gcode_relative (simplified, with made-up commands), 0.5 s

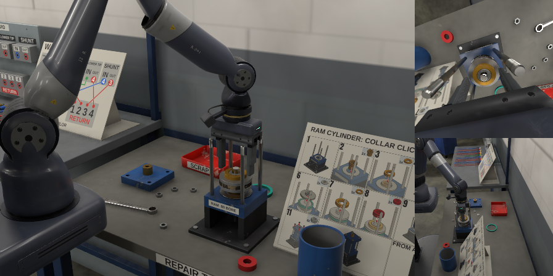R 406 -282 168, 0 0 -100, 0 100 0, 68. Base. Camera -528 -850 665, 77 53 -36, 57 -82 -2

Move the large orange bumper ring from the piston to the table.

G91 G1 X-0.6 Y-0.4 Z-9.2 A0.0 B0.0 C0.0 S37.9
